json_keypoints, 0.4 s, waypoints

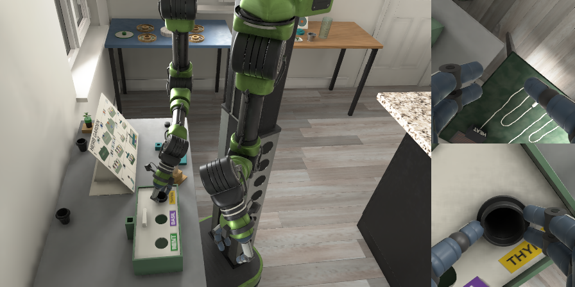R 275 -9 894, 5 -14 -99, -86 -51 3, 36, tips 0 -27 145, 12 27 147, -12 26 147. L 281 465 1155, -1 -1 -100, -18 98 0, 38, tips 0 29 145, 12 -27 146, -12 -27 146. Base. Camera 613 828 1916, -44 -63 -64, -85 53 6
{"right": {"points": [269.2, 7.1, 1012.6, 299.4, 4.9, 893.2, 250.9, -23.6, 894.7], "thumb": [0.0, -27.1, 145.0], "index": [11.5, 26.5, 146.5], "middle": [-11.5, 26.0, 146.9]}, "left": {"points": [282.1, 465.9, 1274.7, 276.2, 494.0, 1154.6, 286.5, 436.5, 1154.8], "thumb": [0.0, 28.6, 144.9], "index": [11.5, -26.8, 146.1], "middle": [-11.5, -27.0, 146.2]}, "base": [0.0, 0.0, 0.000]}

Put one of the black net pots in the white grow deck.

{"right": {"points": [269.1, 6.7, 1012.3, 301.0, 5.7, 892.8, 249.3, -24.6, 894.3], "thumb": [0.0, -29.6, 144.9], "index": [11.5, 28.7, 146.6], "middle": [-11.5, 28.1, 146.8]}, "left": {"points": [281.9, 465.7, 1274.9, 276.1, 493.7, 1154.7, 286.3, 436.3, 1155.0], "thumb": [0.0, 28.8, 144.9], "index": [11.5, -26.5, 146.0], "middle": [-11.5, -27.1, 146.2]}, "base": [-0.1, 0.0, 0.000]}
